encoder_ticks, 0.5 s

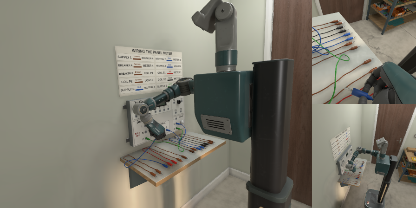R joints 93 7 -109 90 -83 102 56, 472 3 129, 42 -18 -89, -78 -57 -25, 0, tips 18 35 106, 19 56 108, 6 45 63, -10 43 56, -22 41 51. Torso joints 714. Base. Camera -235 580 474, 76 -63 -15, -64 -76 -6
3102,2129,811,3071,1098,3207,2685,0,18,35,106,19,56,108,6,45,63,-10,43,56,-22,41,51,714,0,0,2048

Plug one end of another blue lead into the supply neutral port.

3154,2126,717,3106,939,3166,2385,0,21,59,91,24,35,92,6,45,62,-10,43,56,-22,41,51,710,0,0,2048
